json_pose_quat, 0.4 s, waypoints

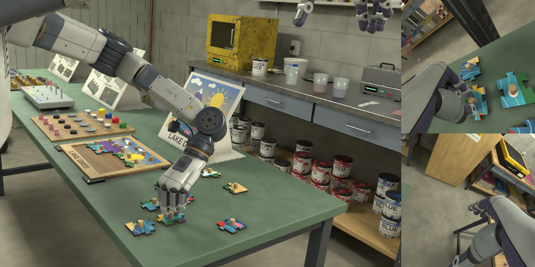R 607 -14 469, 0 0 -100, 100 0 0, 96, tips 15 -12 123, 21 106 124, 4 106 125, -13 107 122, -28 104 102. L 421 222 21, 0 0 -100, 82 58 0, 2, tips 15 -32 124, 16 -55 126, 6 -44 73, -10 -40 65, -22 -39 59. Camera 247 -568 478, 27 91 -31, 96 -26 7
{"right": {"position": [0.607, -0.014, 0.469], "rotation": [0.000, -0.707, -0.707, 0.000], "gripper": 0.096, "thumb": [0.015, -0.012, 0.123], "index": [0.021, 0.106, 0.124], "middle": [0.004, 0.106, 0.125], "ring": [-0.013, 0.107, 0.122], "little": [-0.028, 0.104, 0.102]}, "left": {"position": [0.421, 0.222, 0.021], "rotation": [0.001, -0.460, -0.888, 0.002], "gripper": 0.002, "thumb": [0.015, -0.032, 0.124], "index": [0.016, -0.055, 0.126], "middle": [0.006, -0.044, 0.073], "ring": [-0.010, -0.040, 0.065], "little": [-0.022, -0.039, 0.059]}}

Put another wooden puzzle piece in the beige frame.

{"right": {"position": [0.607, -0.013, 0.469]}, "left": {"position": [0.412, 0.253, 0.057], "rotation": [0.000, -0.403, -0.915, 0.002], "gripper": 0.000, "thumb": [0.016, -0.040, 0.122], "index": [0.017, -0.048, 0.123], "middle": [0.006, -0.044, 0.069], "ring": [-0.010, -0.040, 0.060], "little": [-0.020, -0.040, 0.055]}}
